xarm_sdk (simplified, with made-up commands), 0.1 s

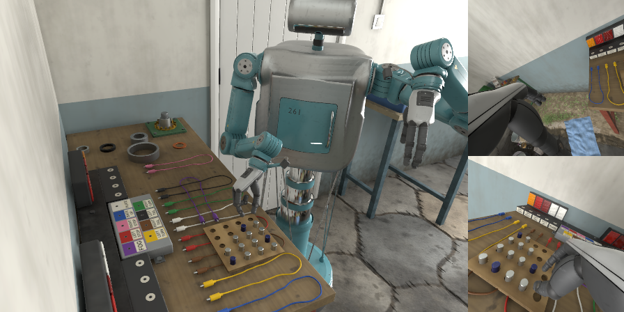R 452 -116 905, 26 21 -94, 70 -71 4, 13, tips 15 27 124, 15 66 125, 6 43 74. L 490 265 1215, 0 0 -100, -100 0 0, 96, tips 15 12 123, 21 -106 124, 4 -106 125. Base. Camera 1286 83 1578, -84 -25 -49, -30 95 3
right.set_servo_cartesian([451.6, -115.6, 905.3, 177.8, -19.6, 45.3])
right.set_gripper_position(111)
right.move_thumb(15.2, 27.3, 124.2)
right.move_index(14.9, 66.4, 125.3)
right.move_middle(6.1, 43.3, 74.0)
left.set_servo_cartesian([489.5, 264.8, 1214.9, 180.0, 0.0, -90.0])
left.set_gripper_position(850)
left.move_thumb(15.2, 12.0, 123.1)
left.move_index(21.2, -105.7, 124.2)
left.move_middle(4.1, -106.2, 125.3)
base.move(0.0, 0.0, 0.0)

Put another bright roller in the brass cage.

right.set_servo_cartesian([452.4, -94.8, 901.3, 178.0, -19.8, 45.4])
right.set_gripper_position(113)
right.move_thumb(15.4, 27.1, 124.3)
right.move_index(14.8, 66.3, 125.3)
right.move_middle(5.7, 43.7, 73.7)
left.set_servo_cartesian([489.3, 264.8, 1214.8, 180.0, 0.0, -90.0])
base.move(-0.1, 0.0, 0.0)
